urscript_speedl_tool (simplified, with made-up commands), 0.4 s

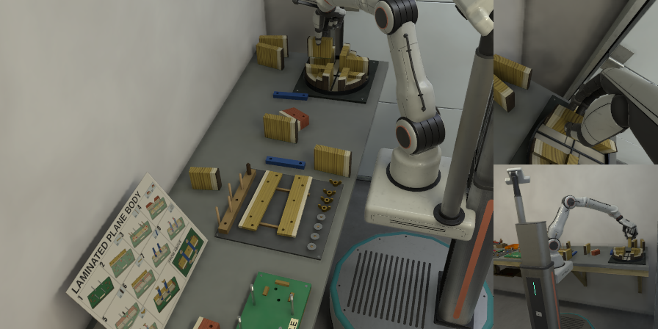R 191 1127 1941, -13 99 5, 33 0 94, 21, tips 22 46 176, 34 88 178, 9 88 178, -14 60 79, -31 60 72. Base. Camera 2164, -6 68 73, 100 9 0

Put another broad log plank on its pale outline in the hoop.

speedl(in_tool([-0.015, 0.002, 0.096, -0.01, 0.03, 0.02]), a=5)
rq_move(244)
set_thumb([0.000, 0.000, 0.000])
set_index([0.000, 0.000, 0.000])
set_middle([-0.001, 0.004, 0.002])
set_ring([0.000, 0.000, 0.000])
set_little([0.000, 0.000, 0.000])
set_base([0.000, 0.000, 0.000])
